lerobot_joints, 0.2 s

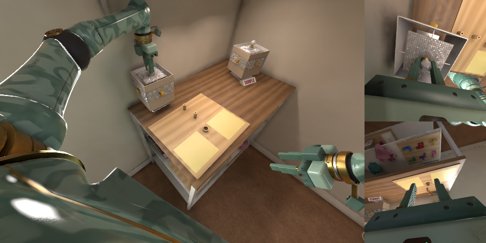R joints 31 39 -25 123 102 -107 13, 424 -145 167, 18 55 -81, -94 33 1, 46. L joints 97 49 -86 52 125 -116 23, 571 477 237, 0 1 -100, -32 -95 -1, 26. Torso joints 360. Base. Camera 125 39 571, 55 32 -77, 50 -87 0
{"right_j1.pos": 31.5, "right_j2.pos": 38.6, "right_j3.pos": -24.8, "right_j4.pos": 122.9, "right_j5.pos": 102.4, "right_j6.pos": -107.0, "right_j7.pos": 12.9, "right_grip.pos": 42, "left_j1.pos": 96.7, "left_j2.pos": 49.2, "left_j3.pos": -85.6, "left_j4.pos": 52.0, "left_j5.pos": 125.4, "left_j6.pos": -115.8, "left_j7.pos": 22.5, "left_grip.pos": 24, "t1.pos": 359.9, "forward.pos": 0.0, "left.pos": 0.0, "turn_left.pos": 0.0}

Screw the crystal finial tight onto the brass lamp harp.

{"right_j1.pos": 31.3, "right_j2.pos": 38.6, "right_j3.pos": -24.8, "right_j4.pos": 122.9, "right_j5.pos": 102.4, "right_j6.pos": -106.9, "right_j7.pos": 12.8, "right_grip.pos": 42, "left_j1.pos": 97.0, "left_j2.pos": 49.3, "left_j3.pos": -85.6, "left_j4.pos": 52.2, "left_j5.pos": 125.7, "left_j6.pos": -116.3, "left_j7.pos": 22.8, "left_grip.pos": 0, "t1.pos": 360.0, "forward.pos": 0.0, "left.pos": -0.1, "turn_left.pos": 0.0}
